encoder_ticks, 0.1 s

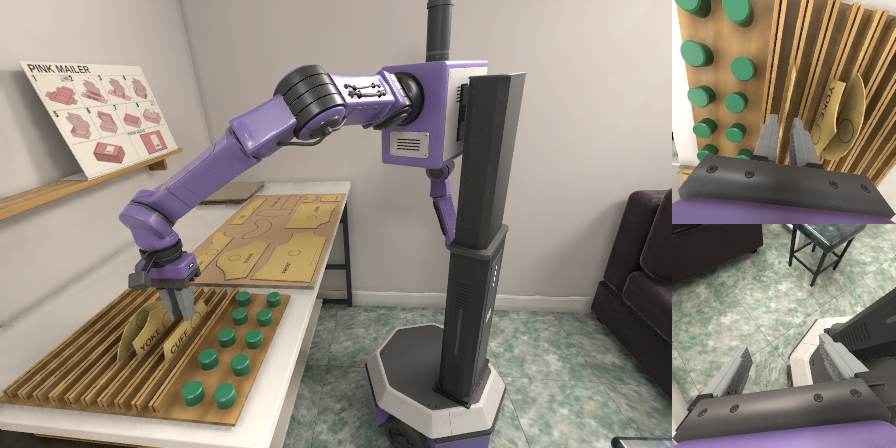R joints 17 6 -5 35 43 -32 -33, -79 -293 466, -65 14 -75, -1 98 19, 94. L joints 55 104 88 74 -51 -69 -77, 255 730 884, 0 1 -100, 87 50 0, 20. Torso joints 816. Base. Camera -329 927 1286, 58 -70 -41, -79 -62 -7
2245,2113,1989,2441,2533,1678,1674,94,2677,3234,3055,2889,1465,1260,1175,20,816,0,0,2048

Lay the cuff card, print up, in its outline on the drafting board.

2244,2113,1989,2441,2533,1678,1674,94,2672,3195,3011,2854,1473,1314,1142,20,816,0,0,2048
